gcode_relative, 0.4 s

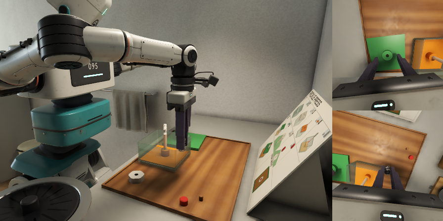R 494 -40 123, 1 -1 -100, 0 -100 1, 21. L 422 240 77, 0 0 -100, 4 -100 0, 68. Base. Camera 672 -618 390, -36 90 -26, 93 37 0

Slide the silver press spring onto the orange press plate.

T1 G91 G1 X-58.7 Y60.1 Z44.1 A0.0 B0.0 C0.0 S0.0
